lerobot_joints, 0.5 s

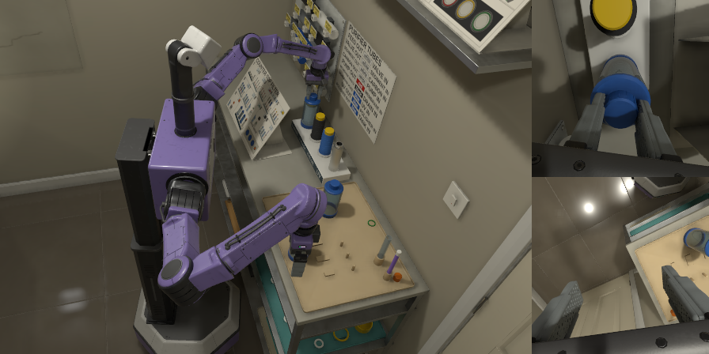R joints 169 78 43 108 -1 -156 95, 380 -409 400, 0 0 -100, 0 100 0, 94. L joints 134 47 7 59 -15 -85 98, 534 581 206, 0 1 -100, -100 -3 0, 37. Torso joints 825. Base. Camera 230 -1068 1366, 5 70 -72, 100 -1 7
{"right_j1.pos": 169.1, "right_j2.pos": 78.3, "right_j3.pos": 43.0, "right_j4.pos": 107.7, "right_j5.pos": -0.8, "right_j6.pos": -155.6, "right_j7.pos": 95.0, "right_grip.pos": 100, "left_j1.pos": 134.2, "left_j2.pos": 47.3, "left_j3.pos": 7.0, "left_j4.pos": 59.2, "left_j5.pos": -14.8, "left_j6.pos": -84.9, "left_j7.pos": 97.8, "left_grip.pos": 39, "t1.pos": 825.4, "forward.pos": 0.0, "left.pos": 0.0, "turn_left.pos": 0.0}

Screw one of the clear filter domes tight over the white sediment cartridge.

{"right_j1.pos": 169.1, "right_j2.pos": 78.2, "right_j3.pos": 43.0, "right_j4.pos": 107.5, "right_j5.pos": -0.7, "right_j6.pos": -155.6, "right_j7.pos": 95.0, "right_grip.pos": 100, "left_j1.pos": 131.1, "left_j2.pos": 54.7, "left_j3.pos": 21.6, "left_j4.pos": 58.9, "left_j5.pos": -26.2, "left_j6.pos": -91.2, "left_j7.pos": 33.1, "left_grip.pos": 29, "t1.pos": 824.6, "forward.pos": 0.0, "left.pos": 0.0, "turn_left.pos": 0.0}
